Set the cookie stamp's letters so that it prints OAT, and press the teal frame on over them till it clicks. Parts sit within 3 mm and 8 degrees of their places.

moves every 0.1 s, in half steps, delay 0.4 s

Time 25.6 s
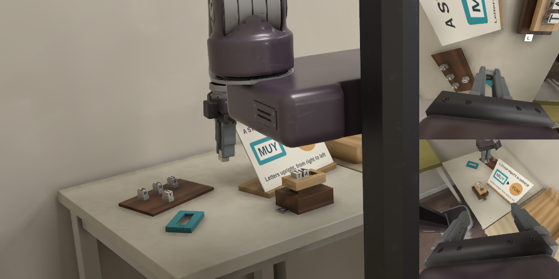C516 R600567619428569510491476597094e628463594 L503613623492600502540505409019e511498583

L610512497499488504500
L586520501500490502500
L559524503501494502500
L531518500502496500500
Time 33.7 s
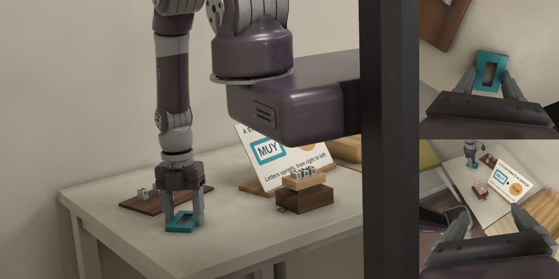C516 R600567619428569510491476597094e628463594 L473642600500600499596500470056e482520580

L504492499502502500500
L510484501502504500500
L530466503501512502500
L549448510503520503500
L571436514503526503500e561444495
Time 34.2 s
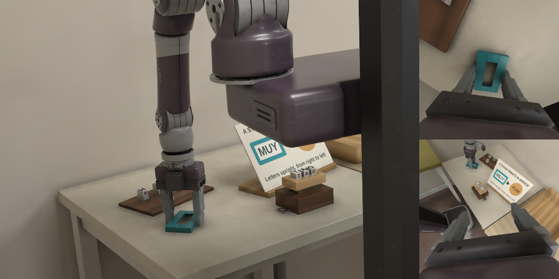C516 R600567619428569510491476597094e628463594 L473642600500600500595500470056e482519580

L587434516501528502500
L596434520503528503500
L598436521504528501500
L598446519504530501500
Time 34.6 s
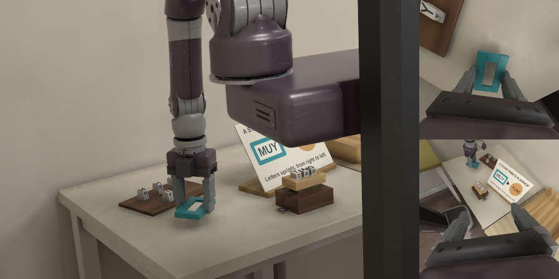C516 R600567619428569510491476597094e628463594 L485630603497600503589504455056e491509580

L598462519504530501500
L598480519504530501500
L598494519504530501500
L593504517504528499500
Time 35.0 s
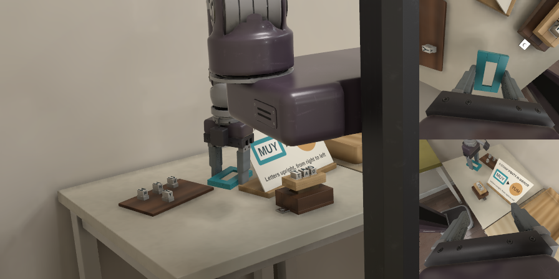C516 R600567619428569510491476597094e628463594 L507618607495600506578508437056e508498578

L587508516506528500500
L567510513506524500500
L546512507504518499500
L524508504502510499500
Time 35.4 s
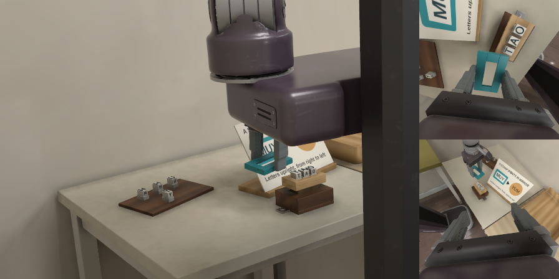C516 R600567619428569510491476597094e628463594 L527617612496599510563511423056e522498577

L508504500
L500500498500502498500
hold
hold
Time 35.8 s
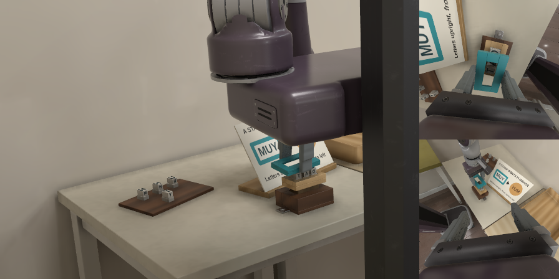C516 R600567619428569510491476597094e628462594 L536619614497599513553513416056e528501576

hold
hold
L506500501501500502500
L511502505501502502500
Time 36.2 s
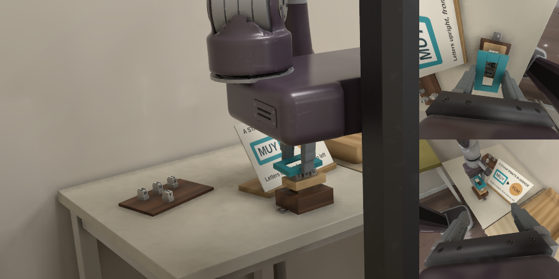C516 R600567619428569510491476597094e628462594 L536620614498599513553512416056e528501577

L513502505
L511504505
L506508501
L502510499
L500510498
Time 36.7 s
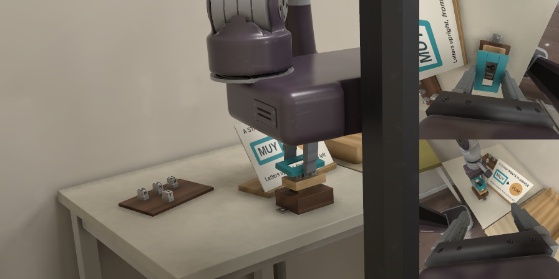C516 R600567619428569510491476597094e628462594 L539620615497599514552513416056e530502577

L500508498
L500506498
L502502499
L502500500497500505500
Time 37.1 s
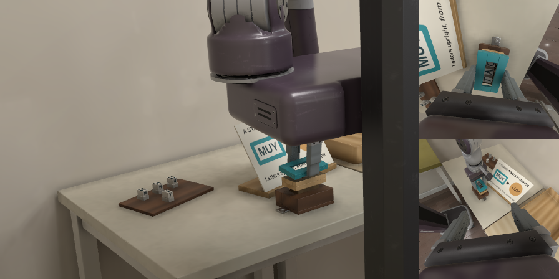C516 R600567619428569510491476597094e628462594 L539623616497599514552513416056e531505577

L498500500494500509500
hold
L496500501
L496500501497500497500
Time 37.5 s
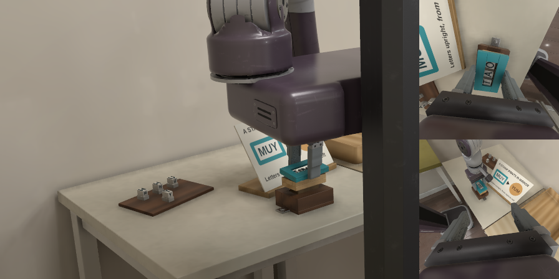C516 R600567619428569510491476597094e628462594 L540624616494599512552513415056e532506578

L497500497493500494500
L499500496494500490500
L500500494498500491500
L500502494
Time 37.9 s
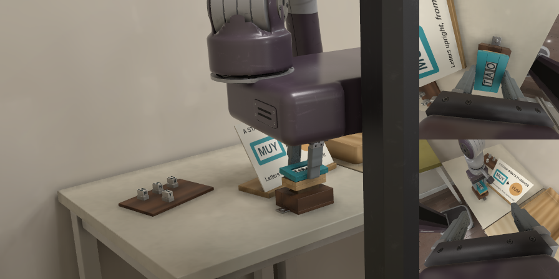C516 R600567619428569510491476597094e628462594 L539624616493599509552512415056e532507579

L499502496500500498500
L500500500
L501500502
L500502500496500499500
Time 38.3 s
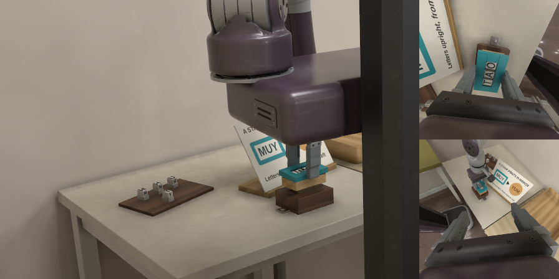C516 R600567619428569510491476597094e628462594 L539625616498600507552507415056e530507580

L500504498494500499500
L500504498492500500500
L500504498492500500500
hold
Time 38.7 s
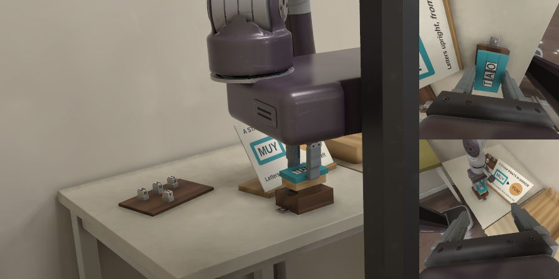C516 R600567619428569510491476597094e628462594 L540625616499600505552505415056e530507581

hold
hold
L499502498
L499506498
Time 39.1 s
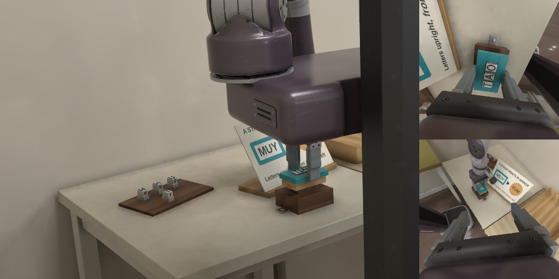C516 R600567619428569510491476597094e628462594 L540626616499600500552501415056e530509582

L499510498
L499514498
L499518498500500500500
L499522498
L500524498
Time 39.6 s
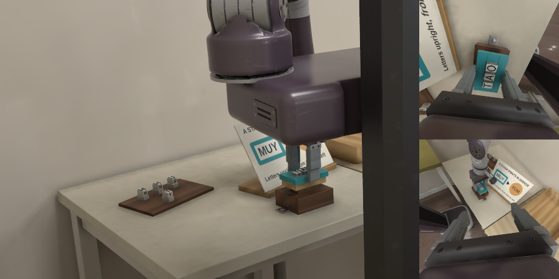C516 R600567619428569510491476597094e628462594 L539627616499600500552501415056e530510583

hold
hold
L500522498
L500516498
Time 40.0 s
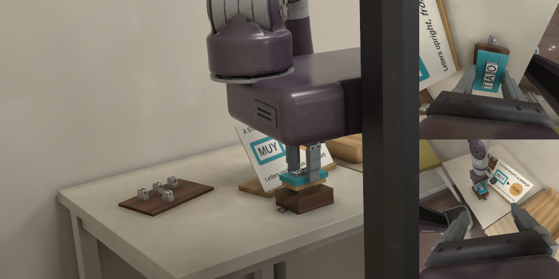C516 R600567619428569510491476597094e629463594 L539627616499600500552500415056e530511583

L500508498
L500500498
L500492498500500500500
L500486498
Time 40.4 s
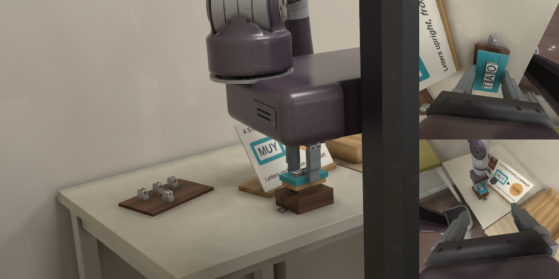C516 R600567619428569510491476597094e628463594 L539627616499600500552500415056e530510583

L500484498
hold
hold
hold
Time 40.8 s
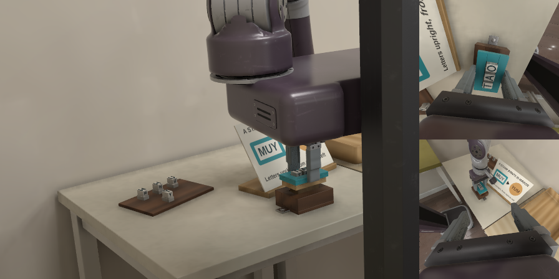C516 R600567620428569510491476597094e628463594 L539626616498600499552500415056e530509582

L500500498
L500504498
L500506498
L500508498
hold
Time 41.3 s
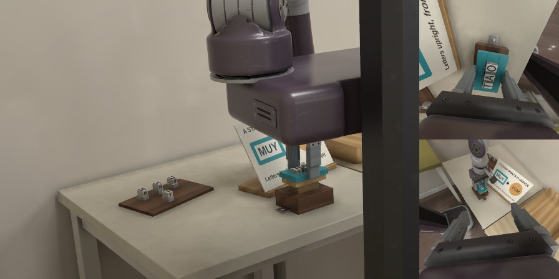C516 R600567619428569510491476597094e628462594 L539625616499600500552500415056e530509582

L500500498500500500518
hold
hold
hold
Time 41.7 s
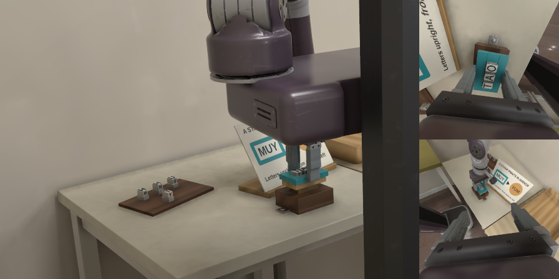C516 R600567619428569510491476597094e628462594 L539627616499600500552501415056e530510583

hold
L497490497
L499478498
L499452498502500499500
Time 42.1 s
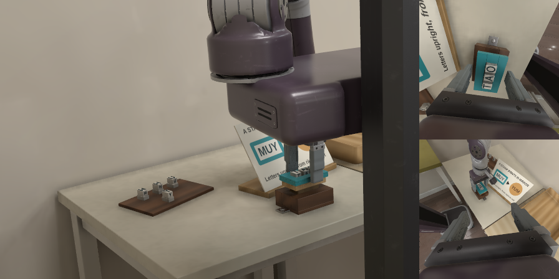C516 R600567619428569510491476597094e628462594 L540627616499600500552501415074e530510583

L499428496507500496500
L494414482520500493500
L489410468533500490500
L485418453540500487500
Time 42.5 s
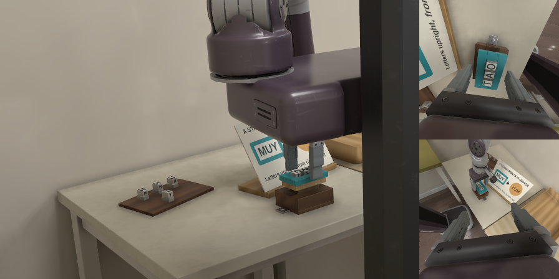C516 R600567619428569510491476597094e628462594 L540619616500600501552501415074e530505581

L483436446543500486500
L486462457532502489500
L491484477518502494500
L496496491509500496500
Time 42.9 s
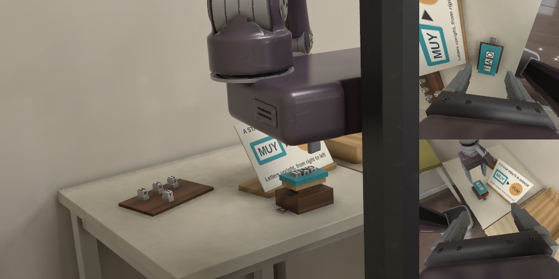C516 R600567619428568510491476597094e628462594 L538602608508596526553518417074e525486568

hold
hold
L499500498
hold
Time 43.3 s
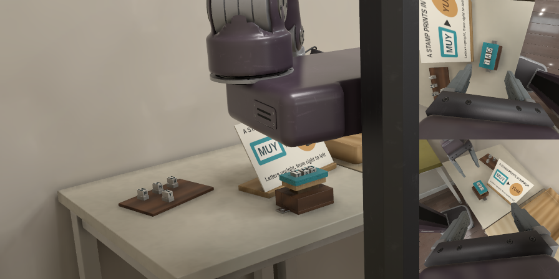C516 R600567619428568510491476597094e628463594 L536599604512591539554527420074e522481560

hold
hold
hold
hold
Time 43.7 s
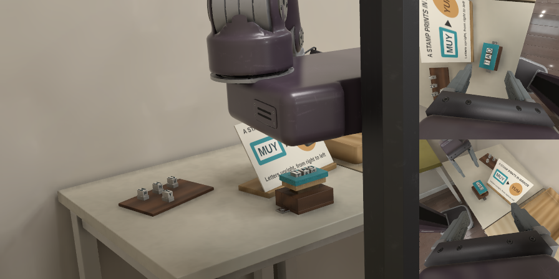C516 R600567619428569510491476597094e628462594 L536599604512591539554527420074e522481560

hold
hold
hold
hold
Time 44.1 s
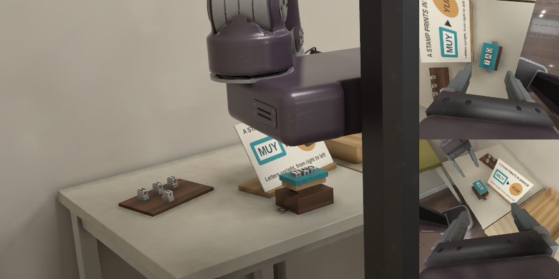C516 R600567619428569510491476597094e628463594 L536599604512591539554526420074e522481560

hold
hold
hold
hold
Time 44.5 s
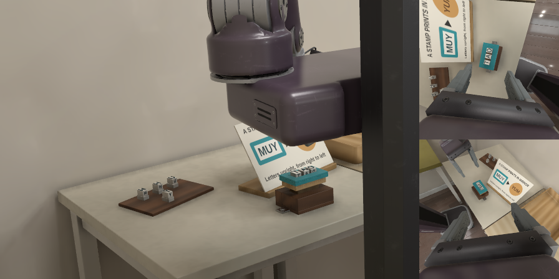C516 R600567619428569510491476597094e628463594 L536599604512591539554527420074e522481560

done
